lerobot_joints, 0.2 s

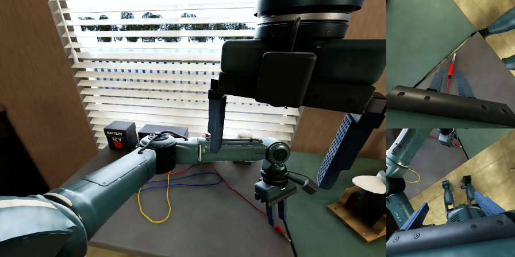R joints 133 7 -84 92 134 -98 91, 284 49 370, 0 0 -100, 0 -100 0, 110. L joints 78 13 -86 71 97 -80 -69, 486 -21 35, -19 -28 -94, -82 57 0, 32. Torso joints 334. Base. Camera 109 45 489, 77 44 -47, 50 -87 0
{"right_j1.pos": 133.4, "right_j2.pos": 6.9, "right_j3.pos": -83.9, "right_j4.pos": 92.1, "right_j5.pos": 134.0, "right_j6.pos": -97.7, "right_j7.pos": 90.8, "right_grip.pos": 100, "left_j1.pos": 77.9, "left_j2.pos": 13.1, "left_j3.pos": -85.5, "left_j4.pos": 71.2, "left_j5.pos": 96.6, "left_j6.pos": -80.3, "left_j7.pos": -68.6, "left_grip.pos": 29, "t1.pos": 333.6, "forward.pos": 0.0, "left.pos": 0.0, "turn_left.pos": 0.0}

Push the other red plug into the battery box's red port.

{"right_j1.pos": 133.5, "right_j2.pos": 6.9, "right_j3.pos": -83.9, "right_j4.pos": 92.1, "right_j5.pos": 134.0, "right_j6.pos": -97.7, "right_j7.pos": 90.8, "right_grip.pos": 100, "left_j1.pos": 76.5, "left_j2.pos": 12.8, "left_j3.pos": -85.9, "left_j4.pos": 70.9, "left_j5.pos": 95.7, "left_j6.pos": -79.2, "left_j7.pos": -69.7, "left_grip.pos": 29, "t1.pos": 333.7, "forward.pos": 0.0, "left.pos": 0.0, "turn_left.pos": 0.0}
